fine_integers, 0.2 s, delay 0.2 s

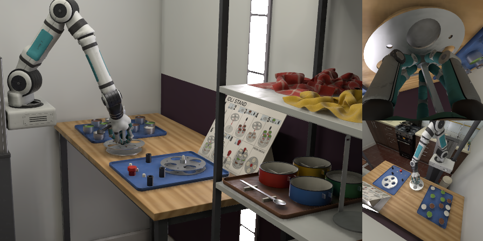R 459 -130 60, 35 37 -86, 58 63 51, 23, tips 0 -19 146, 19 -6 147, 12 16 147, -11 16 146, -18 -6 147. Base. Camera -348 -2233 707, 45 86 -24, 89 -46 2
45938,-13038,5964,10416,26538,7294,2254,0,-1886,14558,1905,-618,14684,1214,1562,14668,-1078,1585,14622,-1818,-645,14651,0,0,0

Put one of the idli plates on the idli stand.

45999,-13002,6034,10385,26526,7303,3131,0,-2185,14472,2219,-722,14585,1524,1939,14682,-1404,1920,14634,-2145,-752,14608,-9,-15,0
